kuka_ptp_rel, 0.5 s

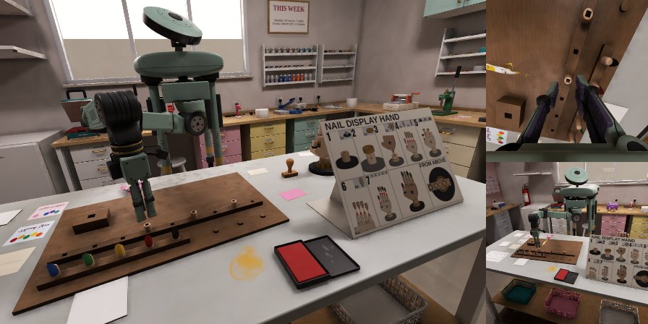R joints 67 100 -82 88 -79 100 -87, 731 -205 93, -4 1 -100, 94 34 -3, 30. Torso joints 611. Base. Camera 1282 -126 378, -89 31 -34, 34 94 -6

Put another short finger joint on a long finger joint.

PTP_REL {A1 0.24, A2 -0.57, A3 -0.49, A4 0.49, A5 -0.49, A6 -0.57, A7 0.08}
